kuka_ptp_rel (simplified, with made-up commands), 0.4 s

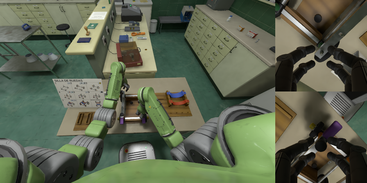R joints -23 -58 91 75 127 139 22, 339 -87 163, -1 0 -100, -62 79 1, 26, tips 19 -21 147, 18 21 147, -18 20 146, -18 -21 147. L joints -17 19 33 60 121 146 83, 565 51 158, 0 0 -100, -57 82 0, 24, tips 18 20 147, 18 -20 147, -18 -20 147, -18 20 147. Torso joints 807. Base. Head -8 56. Camera 103 -10 813, 55 -8 -83, -14 -99 0

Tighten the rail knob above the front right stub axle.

R: PTP_REL {A1 -0.31, A2 -3.19, A3 4.83, A4 -4.33, A5 3.11, A6 -4.77, A7 -44.06}
R: GRIP(25.3)
L: PTP_REL {A1 0.04, A2 3.74, A3 -9.10, A4 6.76, A5 -2.73, A6 3.53, A7 43.43}
L: GRIP(16.3)
L: SET_thumb({thumb_x 0.0, thumb_y -3.8, thumb_z -0.5})
L: SET_index({index_x 0.0, index_y 5.3, index_z -2.1})
L: SET_middle({middle_x 0.0, middle_y 6.3, middle_z -2.1})
L: SET_ring({ring_x 0.0, ring_y -6.3, ring_z -2.1})
